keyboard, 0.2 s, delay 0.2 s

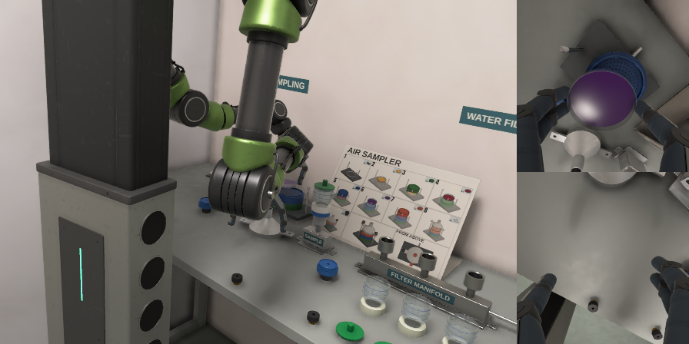R 43 477 1064, 0 100 0, 100 0 -2, 122, tips 0 -70 145, 12 69 147, -12 69 147. L 140 466 1428, 0 100 0, 99 0 -10, 80, tips 0 48 145, 12 -49 147, -12 -49 147. Base. Camera 582, 3 30 95, 100 -9 0

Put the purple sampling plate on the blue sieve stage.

R> x1 L> x15
